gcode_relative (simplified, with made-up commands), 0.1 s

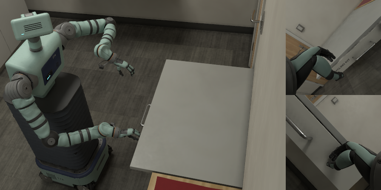R 601 -77 697, 59 14 -80, 77 19 61, 10, tips 12 28 104, 18 51 105, 3 50 105. L 447 207 893, 20 3 -98, -97 -10 -20, 48, tips 13 -9 104, 18 -70 105, 4 -69 105. Base. Camera 1181 -1141 2320, -30 62 -73, 94 34 -10

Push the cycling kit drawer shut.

T1 G91 G1 X0.9 Y-0.2 Z-0.1 A0.0 B0.0 C0.0 S21.2
T2 G91 G1 X0.0 Y0.0 Z0.0 A0.0 B0.0 C0.0 S48.3
